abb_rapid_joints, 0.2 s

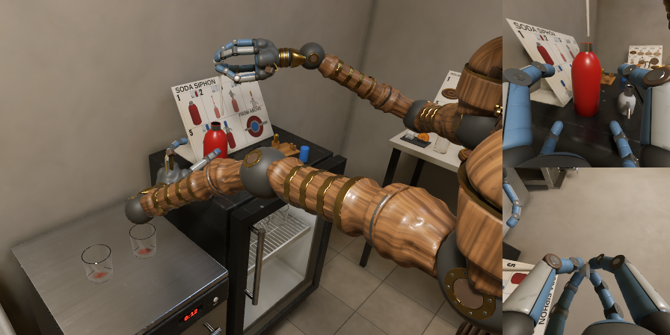R joints 77 68 -71 113 78 -31 40, 811 -361 403, 86 49 -11, 40 -54 74, 20, tips 0 -20 179, 19 0 178, 0 19 178, -21 0 179. L joints -34 79 129 46 -26 -97 10, 813 -244 91, 0 -100 0, -71 0 71, 157, tips 0 89 179, 88 0 179, 0 -88 179, -88 0 179. Torso joints 332. Base. Camera 213 626 724, 37 -77 -52, -89 -46 6
T_ROB_R: MoveAbsJ [77.4,67.6,-70.9,113.0,77.5,-31.4,39.5], vmax, fine, tool0;
T_ROB_R: g_MoveTo 20.1;
T_ROB_R: Set_thumb [0.0,-20.3,178.6];
T_ROB_R: Set_index [19.2,0.3,178.3];
T_ROB_R: Set_middle [0.4,19.4,178.1];
T_ROB_R: Set_ring [-20.5,-0.1,178.8];
T_ROB_L: MoveAbsJ [-33.9,79.1,128.6,45.6,-25.9,-97.2,9.5], vmax, fine, tool0;
T_ROB_L: g_MoveTo 157.2;
T_ROB_L: Set_thumb [0.0,88.8,178.7];
T_ROB_L: Set_index [88.1,0.0,178.6];
T_ROB_L: Set_middle [0.0,-88.1,178.6];
T_ROB_L: Set_ring [-88.1,0.0,178.6];
Set_torso [332.4];
Set_base [0.0,0.0,0.0];

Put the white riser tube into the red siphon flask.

T_ROB_R: MoveAbsJ [76.9,63.9,-70.6,114.4,74.6,-29.1,41.9], vmax, fine, tool0;
T_ROB_R: g_MoveTo 5.1;
T_ROB_R: Set_thumb [0.0,-11.5,174.1];
T_ROB_R: Set_index [10.2,-2.4,173.2];
T_ROB_R: Set_middle [-1.9,9.9,173.2];
T_ROB_R: Set_ring [-7.9,-0.2,172.5];
T_ROB_L: g_MoveTo 157.1;
T_ROB_L: Set_thumb [0.0,88.5,178.5];
T_ROB_L: Set_index [88.4,0.0,178.5];
T_ROB_L: Set_middle [0.0,-88.4,178.5];
T_ROB_L: Set_ring [-88.4,0.0,178.5];
